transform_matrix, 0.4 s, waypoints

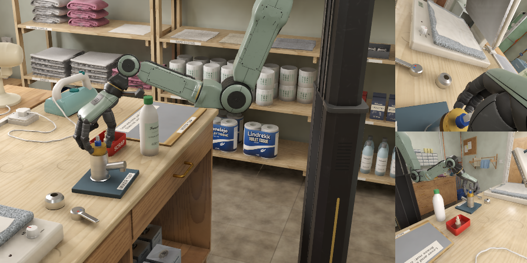R 625 88 131, 0 0 -100, 84 54 0, 41, tips 19 24 149, 31 84 150, 8 85 150, -14 51 68. Camera 306 1645 850, 1 -92 -40, -100 -1 1
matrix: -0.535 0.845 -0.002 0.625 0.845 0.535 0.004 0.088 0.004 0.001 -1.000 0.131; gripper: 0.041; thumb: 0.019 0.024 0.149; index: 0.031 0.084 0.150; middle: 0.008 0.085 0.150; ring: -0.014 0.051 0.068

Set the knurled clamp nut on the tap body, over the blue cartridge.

matrix: -0.363 0.932 -0.001 0.625 0.932 0.363 0.001 0.087 0.001 0.000 -1.000 0.130; gripper: 0.026; thumb: 0.022 0.051 0.142; index: 0.029 0.070 0.147; middle: 0.007 0.073 0.146; ring: -0.014 0.050 0.068
